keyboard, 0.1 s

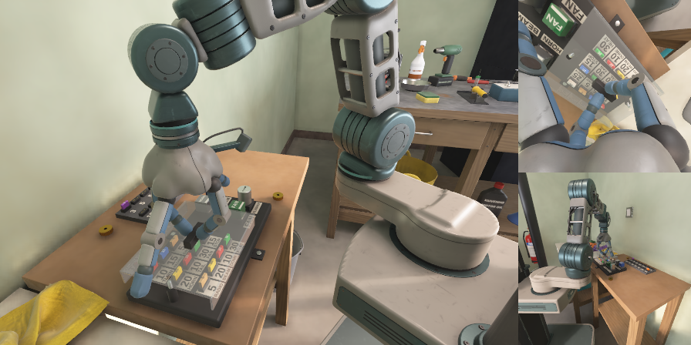R -112 297 333, 0 100 1, -30 0 -95, 160, tips 0 -126 136, 14 0 153, 0 126 136, -14 0 153. Base. Camera 387, -1 50 87, 100 2 0

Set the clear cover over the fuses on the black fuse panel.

> f2 l1
